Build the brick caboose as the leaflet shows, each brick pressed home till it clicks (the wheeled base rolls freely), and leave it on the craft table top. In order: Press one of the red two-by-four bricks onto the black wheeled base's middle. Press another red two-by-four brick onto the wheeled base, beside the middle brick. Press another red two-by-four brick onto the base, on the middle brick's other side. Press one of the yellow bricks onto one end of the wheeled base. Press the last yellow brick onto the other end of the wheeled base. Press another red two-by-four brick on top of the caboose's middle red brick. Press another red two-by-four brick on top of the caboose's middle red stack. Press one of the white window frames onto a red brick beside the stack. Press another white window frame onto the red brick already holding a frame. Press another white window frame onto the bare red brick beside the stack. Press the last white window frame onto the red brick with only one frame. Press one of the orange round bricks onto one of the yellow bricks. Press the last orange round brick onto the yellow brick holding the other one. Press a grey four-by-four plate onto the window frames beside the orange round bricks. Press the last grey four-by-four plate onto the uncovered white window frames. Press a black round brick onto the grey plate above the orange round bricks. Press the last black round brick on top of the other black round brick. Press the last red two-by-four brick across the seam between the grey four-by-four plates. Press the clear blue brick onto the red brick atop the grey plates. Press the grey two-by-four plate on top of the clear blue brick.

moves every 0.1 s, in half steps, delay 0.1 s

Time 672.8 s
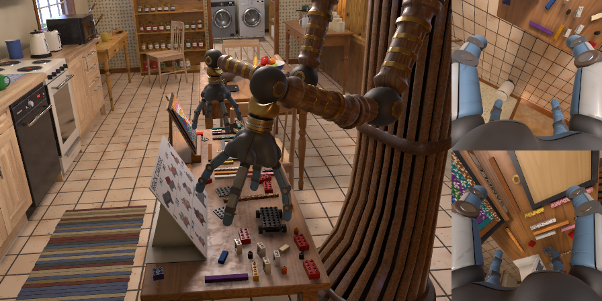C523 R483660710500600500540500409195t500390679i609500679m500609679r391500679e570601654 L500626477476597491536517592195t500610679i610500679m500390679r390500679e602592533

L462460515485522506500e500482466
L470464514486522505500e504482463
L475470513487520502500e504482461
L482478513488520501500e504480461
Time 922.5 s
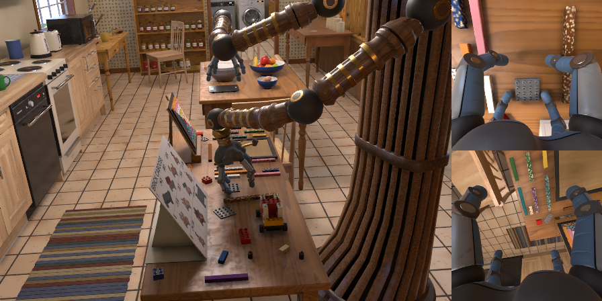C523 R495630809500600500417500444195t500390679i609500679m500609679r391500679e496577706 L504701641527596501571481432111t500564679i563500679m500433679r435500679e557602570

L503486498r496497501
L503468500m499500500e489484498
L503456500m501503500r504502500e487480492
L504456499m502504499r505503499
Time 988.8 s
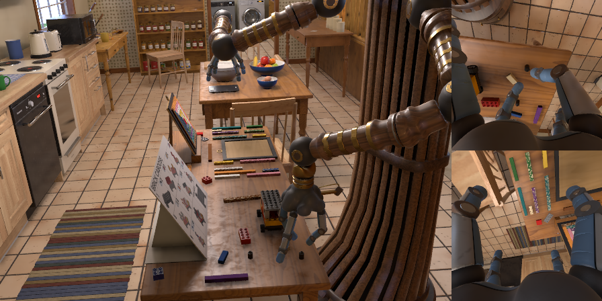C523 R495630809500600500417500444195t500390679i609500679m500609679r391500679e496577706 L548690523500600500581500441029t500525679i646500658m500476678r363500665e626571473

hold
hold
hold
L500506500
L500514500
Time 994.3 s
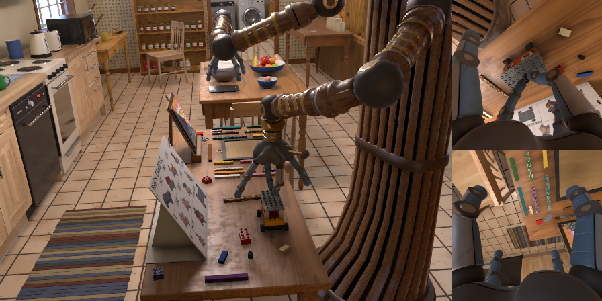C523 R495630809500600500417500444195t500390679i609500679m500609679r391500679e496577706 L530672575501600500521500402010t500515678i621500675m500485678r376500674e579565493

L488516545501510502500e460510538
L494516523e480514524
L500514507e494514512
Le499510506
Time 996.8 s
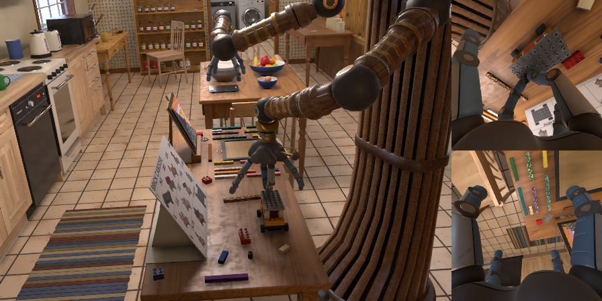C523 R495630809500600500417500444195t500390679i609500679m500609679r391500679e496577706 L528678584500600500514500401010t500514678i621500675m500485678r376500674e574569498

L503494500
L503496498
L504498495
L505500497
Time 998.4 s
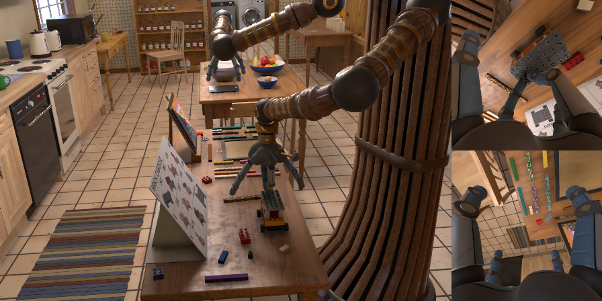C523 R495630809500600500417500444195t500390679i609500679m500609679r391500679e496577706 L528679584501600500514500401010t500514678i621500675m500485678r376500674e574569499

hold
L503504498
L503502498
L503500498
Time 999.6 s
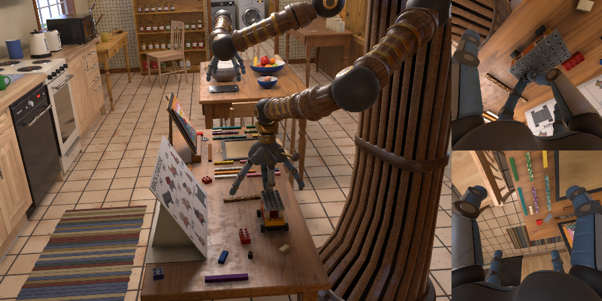C523 R495630809500600500417500444195t500390679i609500679m500609679r391500679e496577706 L528679583501600500514500401010t500515678i621500675m500485678r377500674e574569498

Lm500499500
Lt500502500m500498500
Lt500502500m500498500
Lt500504500m500497500r501500500
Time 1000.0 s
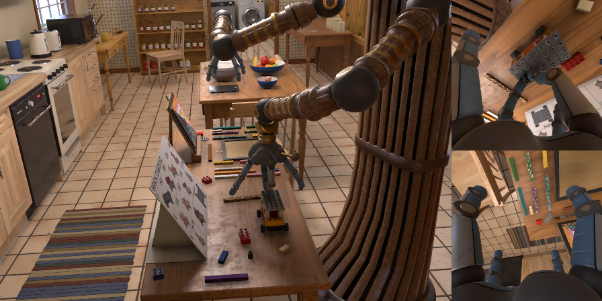C523 R495630809500600500417500444195t500390679i609500679m500609679r391500679e496577706 L528679583501600500514500401015t500517679i621500675m500483679r375500674e574569499

hold
Lr499500499
Lt500502500r499500499
Lt500501500
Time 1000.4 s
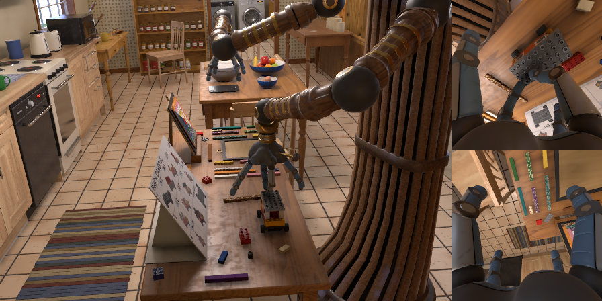C523 R495630809500600500417500444195t500390679i609500679m500609679r391500679e496577706 L528679583501600500514500401020t500520679i621500675m500480679r376500674e574569499

L502494499t500500499
L502486499t500499500
L503476500i511500493m500499500r490500494
L501468494501502502500t500503501i518500488m500496500r485500490
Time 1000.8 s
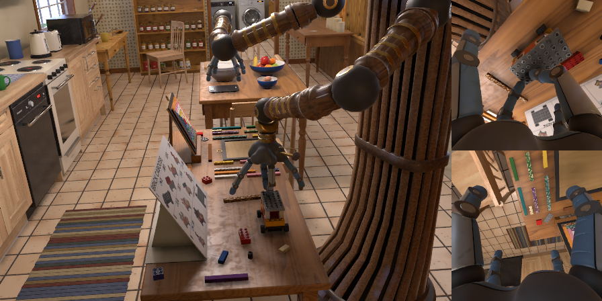C523 R495630809500600500417500444195t500390679i609500679m500609679r391500679e496577706 L528678583501600500514500401021t500521678i621500675m500480679r376500674e574569498

L487466468501512502500i519500487r486500490
L471470437500522500500i514500489r490500492e507450475
L462480419500528500500t500502500i509500493r491500493
L459488411500530500500r493500494
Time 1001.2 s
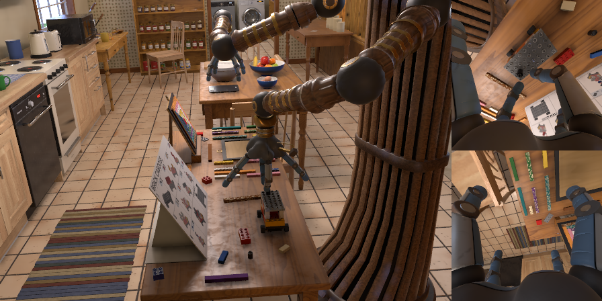C523 R495630809500600500417500444195t500390679i609500679m500609679r391500679e496577706 L524671577500600500505500400027t500523679i640500663m500477679r361500664e575562494

L463498409500532500500i503500497m500499500
L467506408500532500500i501500499
L473520409500530500500i501500499
L478532410500530500500i504500496e516500488
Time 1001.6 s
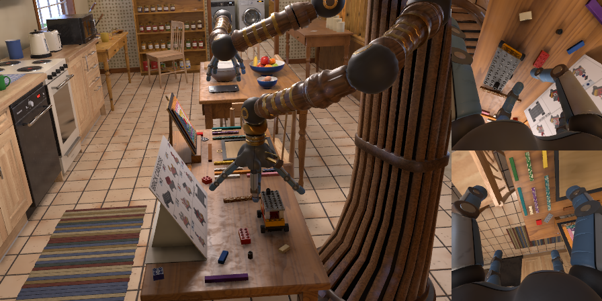C523 R495630809500600500417500444195t500390679i609500679m500609679r391500679e496577706 L515671554501600500478500402029t500524679i643500660m500476679r355500658e582555487

L484540411498532501500e513500491
L487540412500532503500
L488534418500528503500i503500498
L490532426498526501500
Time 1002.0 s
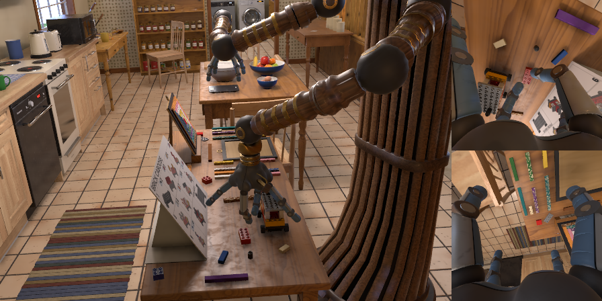C523 R495630809500600500417500444195t500390679i609500679m500609679r391500679e496577706 L511679537501600500458500409029t500524679i643500660m500476679r354500658e585555485

L493536451498522501500i503500497
L496540476500516500500
L500532490498510501500e491518511
L502520496500506503500e491510509
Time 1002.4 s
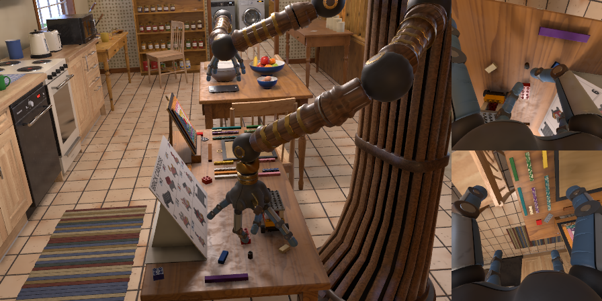C523 R495630809500600500417500444195t500390679i609500679m500609679r391500679e496577707 L509688526501600500442501418029t500524679i646500657m500476679r354500658e586560486

hold
hold
hold
hold
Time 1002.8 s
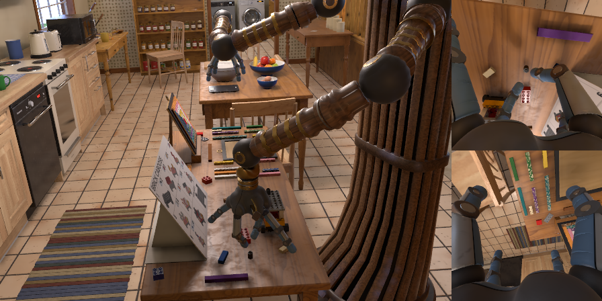C523 R495630809500600500417500444195t500390679i609500679m500609679r391500679e496577706 L509690526500600500441500420029t500524679i646500657m500476679r354500658e586561486

L506496501
L507494503
L507498503
L504502499
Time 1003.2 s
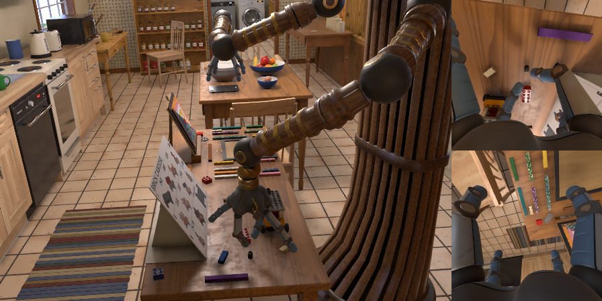C523 R495630809500600500417500444195t500390679i609500679m500609679r391500679e496577706 L509689526500600500441500419029t500524679i646500657m500476679r354500658e586560486

hold
L502500499
hold
hold
L503506500
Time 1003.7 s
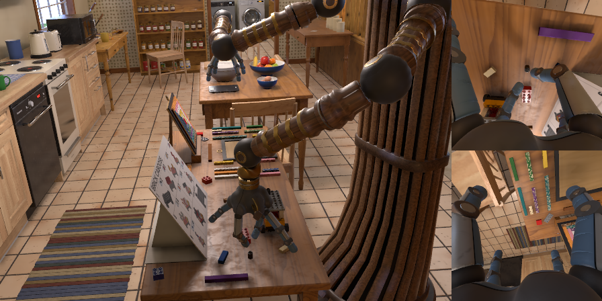C523 R495630809500600500417500444195t500390679i609500679m500609679r391500679e496577706 L509690526500600500441500419029t500524679i646500657m500476679r354500658e586561486

L504514499
L503522498
L502526499500500500500
L502532499
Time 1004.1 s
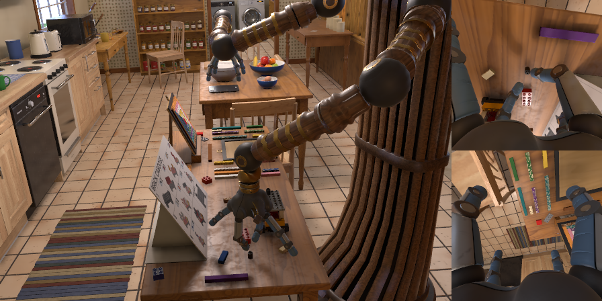C523 R495630809500600500417500444195t500390679i609500679m500609679r391500679e496577706 L509695526500600500441500419029t500524679i646500657m500476679r354500658e586564487

L503534500
L503528500
L503522500
L502514499
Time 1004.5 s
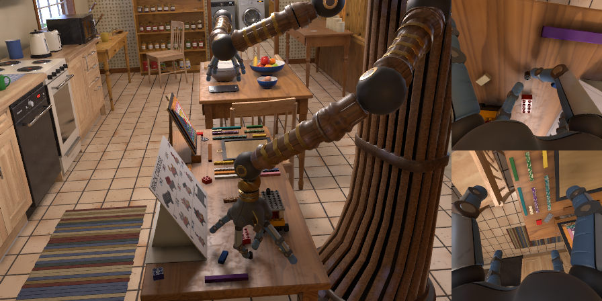C523 R495630809500600500417500444195t500390679i609500679m500609679r391500679e496577706 L509701526500600500441500419029t500524679i646500657m500476679r354500658e585569489

L502508499
hold
hold
Lt500497500m500502500
Lt500495500m500504500
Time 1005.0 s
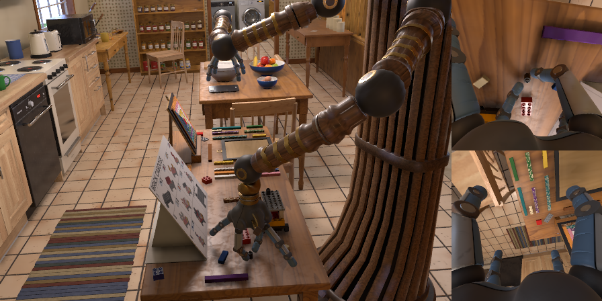C523 R495630809500600500417500444195t500390679i609500679m500609679r391500679e496577706 L509703526500600500441500419029t500524679i646500657m500476679r354500658e585570490

Lt500495500m500504500
Lt500495500m500505500
Lt500495500m500505500
Lt500495500m500505500
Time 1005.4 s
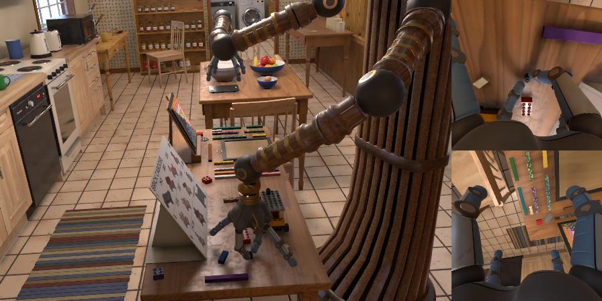C523 R495630809500600500417500444195t500390679i609500679m500609679r391500679e496577706 L509703526500600500441500419017t500517679i646500657m500481679r354500658e585570490

Lt500495500m500505500
Lt500499500m500503500
Lt500496497i498500502m500506496r501500501
Lt500493495i493500506m500511493r507500506
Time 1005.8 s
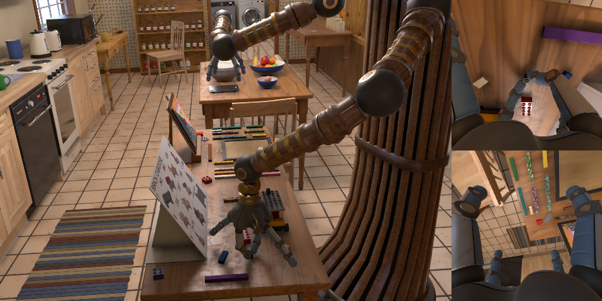C523 R495630809500600500417500444195t500390679i609500679m500609679r391500679e496577706 L509702526500600500441500419012t500515679i646500657m500483680r355500658e585570490

Lt500489494m500515491
L504494499i492500506m500514492r508500506
L504490499i492500506r508500506e491492501
L502482499i492500506r508500506
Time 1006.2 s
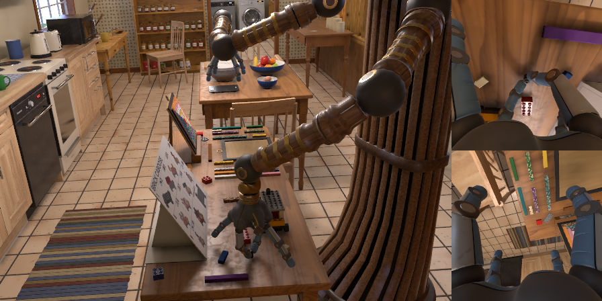C523 R495630809500600500417500444195t500390679i609500679m500609679r391500679e496577706 L510702526500600500441500419010t500514679i637500665m500484678r363500665e585569489

L502476499i492500505r508500505
L502468499i492500505r508500505
L503464500i492500505r508500505
L502462499i492500505r508500505
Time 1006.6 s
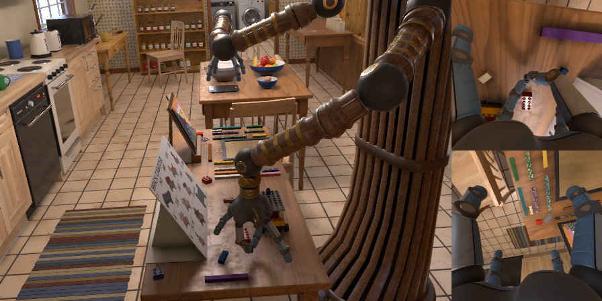C523 R495630809500600500417500444195t500390679i609500679m500609679r391500679e496577706 L509695526500600500441500419010t500514679i627500671m500484678r373500671e586564487

L502466499i491500505r509500505
L502474499
L502482499
Li496500502r503500501
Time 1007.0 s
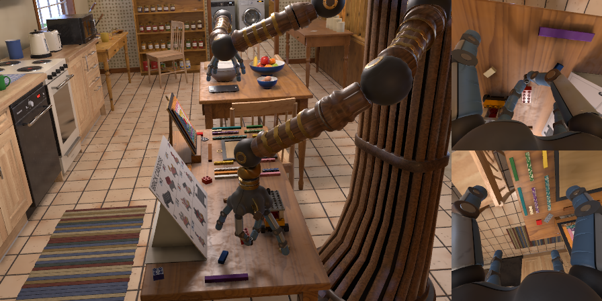C523 R495630809500600500417500444195t500390679i609500679m500609679r391500679e496577706 L509690526500600500441500419010t500514679i619500676m500484678r381500676e587561485

hold
hold
L506484508500496500500r501500500e494490502
L508468519500490500500e494482499
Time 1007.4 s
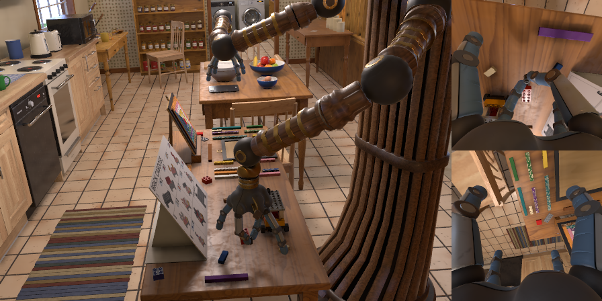C523 R495630809500600500417500444195t500390679i609500679m500609679r391500679e496577706 L510688527500600500442500419010t500514679i616500677m500484678r384500677e586560485

L511458536500484500500e490476500
L516454555500482500500
L520450574500478500500
L524448586502474499500
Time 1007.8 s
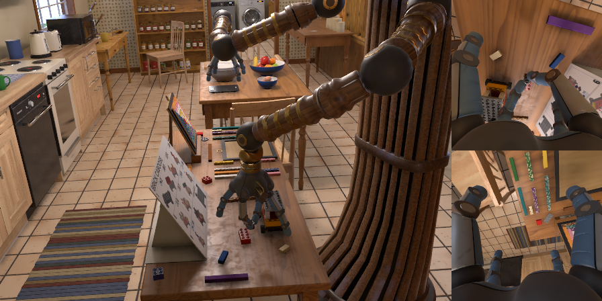C523 R495630809500600500417500444195t500390679i609500679m500609679r391500679e496577707 L512678539500600500454499411010t500514679i616500677m500484678r384500677e585555485

L526450592502472499500
L528456595502472499500e469496522
L533470599502472499500e465504527
L539486597500472497500e468516527
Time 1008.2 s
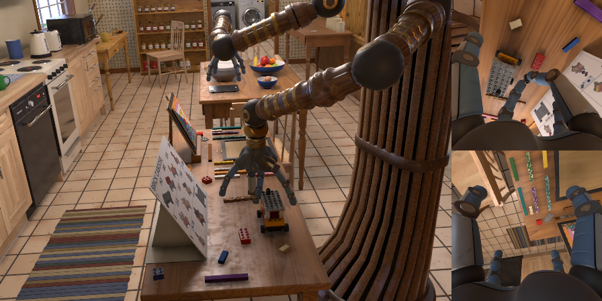C523 R495630809500600500417500444195t500390679i609500679m500609679r391500679e496577706 L518669560500600500474500403010t500514679i616500677m500484678r384500677e580553488

L541500593502474499500
L537504584500478500500
L533508567500482500500
L527508552502486499500
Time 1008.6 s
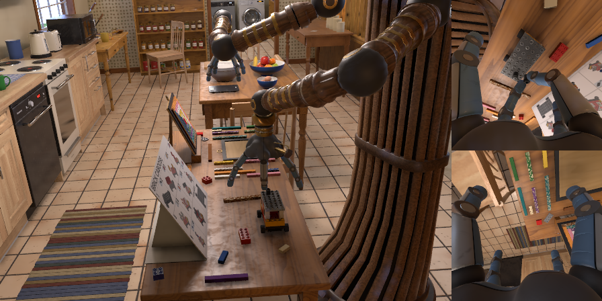C523 R495630809500600500417500444195t500390679i609500679m500609679r391500679e496577706 L526670578500600500492500400010t500514679i616500677m500484678r384500677e574560494

L520508532502492499500
L513506518500496500500
L507504507
L504500502
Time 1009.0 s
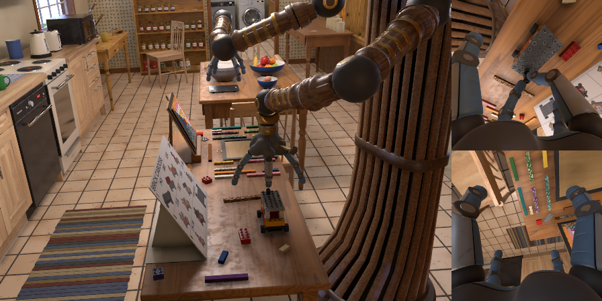C523 R495630809500600500417500444195t500390679i609500679m500609679r391500679e496577706 L528671583500600500496500400010t500514679i616500677m500484678r384500677e573563497

hold
hold
L502502496
L503504493501500502500
L501504494
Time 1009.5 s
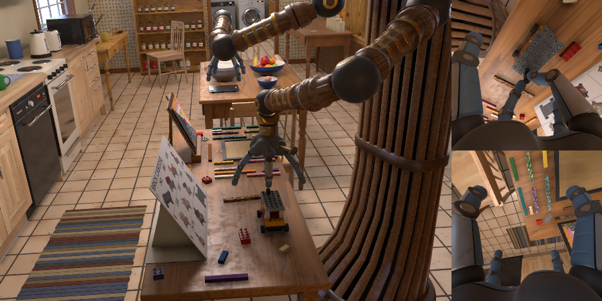C523 R495630809500600500417500444195t500390679i609500679m500609679r391500679e496577706 L528672583500600500496500400010t500514679i616500677m500484678r384500677e573563497

L502502496
L503502500
L503502500
L503502500
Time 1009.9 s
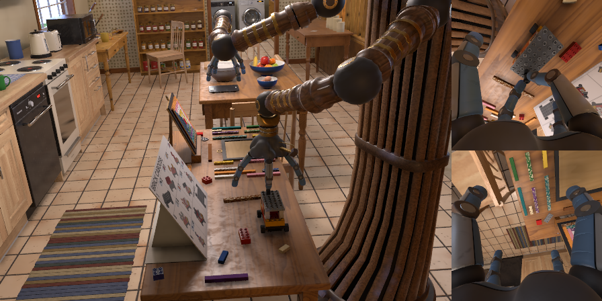C523 R495630809500600500417500444195t500390679i609500679m500609679r391500679e496577706 L528673583500600501496501400010t500514679i616500677m500484678r384500677e574564496

L502504499
hold
L503504498
hold
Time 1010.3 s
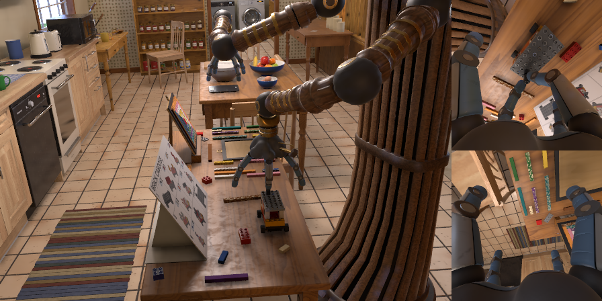C523 R495630809500600500417500444195t500390679i609500679m500609679r391500679e496577706 L528673583500600501496501400010t500514678i616500677m500484678r384500677e574564496

hold
hold
L502500499
L503496498
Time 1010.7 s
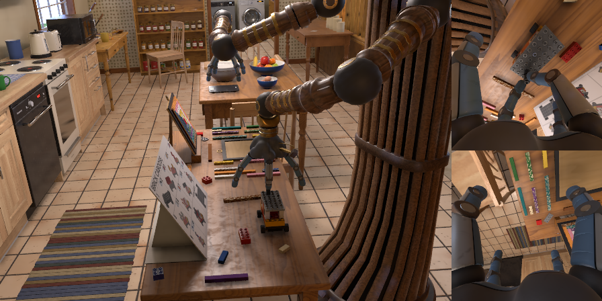C523 R495630809500600500417500444195t500390679i609500679m500609679r391500679e496577706 L528673582500600500496500400010t500514678i616500677m500484678r384500677e574564496

L504494499e493494505
L503494500e492490503
L502496499e495496503
hold
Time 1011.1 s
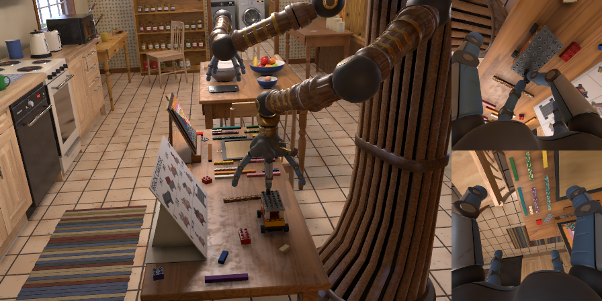C523 R495630809500600500417500444195t500390679i609500679m500609679r391500679e496577706 L528672582500600500496500400010t500514679i616500677m500484678r384500677e573563496

L503502498
L503504498
L503504498
L503502500
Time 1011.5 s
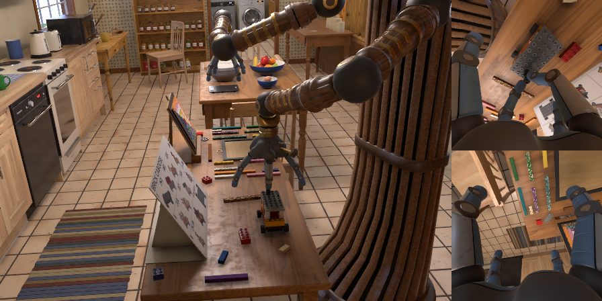C523 R495630809500600500417500444195t500390679i609500679m500609679r391500679e496577706 L528673582500600501496501400010t500514679i616500677m500484678r384500677e574563496

L503502500
L503504500
hold
L503502498
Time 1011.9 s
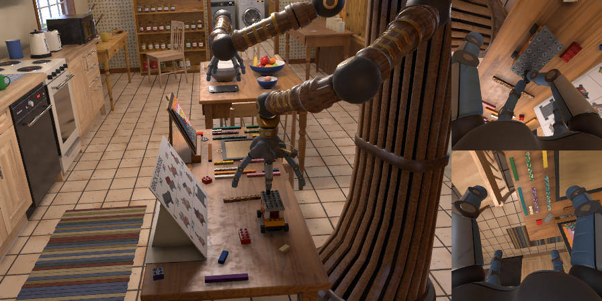C523 R495630809500600500417500444195t500390679i609500679m500609679r391500679e496577706 L528673583500600501496501400010t500514679i616500677m500484678r384500677e573563496

hold
hold
hold
hold
